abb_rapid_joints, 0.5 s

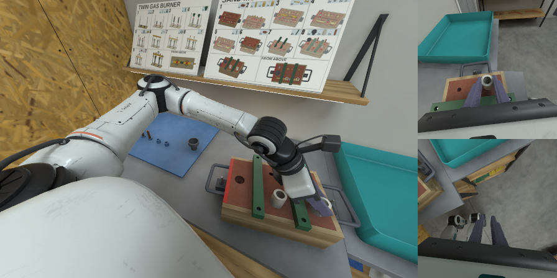R joints 124 72 -99 125 -67 103 -110, 330 -300 198, 0 1 -100, -26 -97 -1, 20. L joints 95 40 -98 120 -108 43 29, 465 -20 126, 35 -61 -71, -87 -50 0, 30. Torso joints 296. Base. Head 45 38. Camera 132 61 478, 56 55 -61, 70 -71 0
T_ROB_R: MoveAbsJ [124.1,71.7,-99.0,125.1,-67.5,102.5,-109.9], vmax, fine, tool0;
T_ROB_R: g_MoveTo 19.9;
T_ROB_L: MoveAbsJ [95.2,40.2,-97.6,119.7,-108.2,43.2,28.5], vmax, fine, tool0;
T_ROB_L: g_MoveTo 30.3;
Set_torso [295.9];
Set_base [0.0,0.0,0.0];
Set_head [44.6,37.8];

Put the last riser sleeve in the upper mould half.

T_ROB_L: MoveAbsJ [95.4,40.1,-97.5,119.5,-107.6,43.4,28.2], vmax, fine, tool0;
T_ROB_L: g_MoveTo 41.3;
